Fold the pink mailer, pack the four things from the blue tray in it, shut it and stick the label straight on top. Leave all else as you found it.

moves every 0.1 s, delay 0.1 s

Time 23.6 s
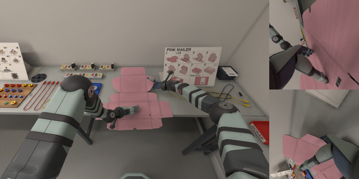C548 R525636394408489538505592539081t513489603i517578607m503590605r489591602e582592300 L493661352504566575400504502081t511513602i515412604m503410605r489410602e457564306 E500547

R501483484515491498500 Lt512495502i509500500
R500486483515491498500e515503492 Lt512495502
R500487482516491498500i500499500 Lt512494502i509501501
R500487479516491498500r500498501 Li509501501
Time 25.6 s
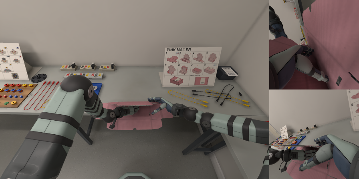C548 R524632336405528488489504599081t513489603i518589604m503590605r490591602e615584274 L492661352504566575400504502081t512512603i518410603m503410605r489410602e457564306 E500547

Li506510503
Li506511503
R500502499499500500500r498494502
Rr498493502 Li506511503
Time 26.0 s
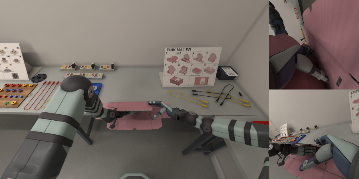C548 R524635333406533490489498599081t513489603i518589604m503590605r491593601e616585273 L493661352505566575400504502081t512511603i518411604m503410605r489410602e457564306 E500547

Rr498492502 Lt512490503i506512503
Rr497492502
Rr497491502 Li506513503
R499494510495502501500r497491502
R498484526490505502500r497490502e496492508 Li505514503
R499478539487507502500e492490513
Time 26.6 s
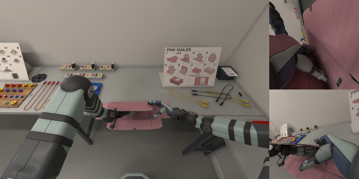C548 R524634335406532490489499599081t513490603i518589604m503590605r489590602e615585274 L493661353505566575400505503081t513511603i518411604m503410605r489410602e456565307 E500547

R501480543487507501500r499498501 Li505514503
R504486545489508500500
R507494546490509498500r500502500
R511505543491507496500r501504499 L497509498494500502500t512489502
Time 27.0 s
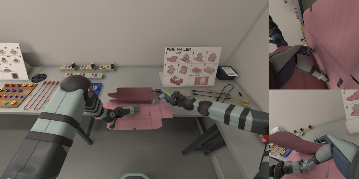C548 R525625353404529495500518598081t513490603i518589604m503590605r487584604e611580280 L493661352505566575400505503081t513511603i518412604m503410605r489410602e456564306 E500547

R516516538494505494500r502505499 L498508499486500502500
R518527529496503493500r502504499 L498508500482500502500
R517534520497502492500r501503499 L498508501480501502500
R511535508498501493500 L497509501480501502500t512488503
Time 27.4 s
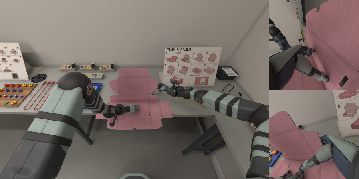C548 R532632369407536499509527596081t513489603i518589604m503590605r489589603e603579288 L493660353504577564400504502081t513512603i518413605m503410605r489410602e457560305 E500547

R505533497499501494500 L497509501480500502500
R501529489500501495500 L497510501480500502500
R498527486500500495500 L498510501480500502500t510488503i503513503
R497520488 L498510500480500502500t508487503
